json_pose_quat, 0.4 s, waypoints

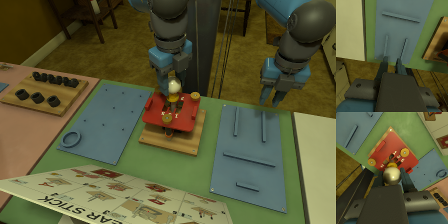R 371 7 201, -1 -1 -100, 81 -58 0, 45. L 312 276 147, 0 0 -100, -1 -100 0, 24. Base. Camera 738 123 558, -59 -22 -77, -28 96 -6
{"right": {"position": [0.371, 0.007, 0.201], "rotation": [0.001, 0.889, 0.458, -0.006], "gripper": 0.045}, "left": {"position": [0.312, 0.276, 0.147], "rotation": [0.000, 1.000, -0.004, -0.001], "gripper": 0.024}, "base": [0.000, 0.000, 0.000]}

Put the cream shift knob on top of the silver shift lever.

{"right": {"position": [0.371, 0.006, 0.199], "rotation": [0.002, 1.000, -0.009, -0.007], "gripper": 0.037}}
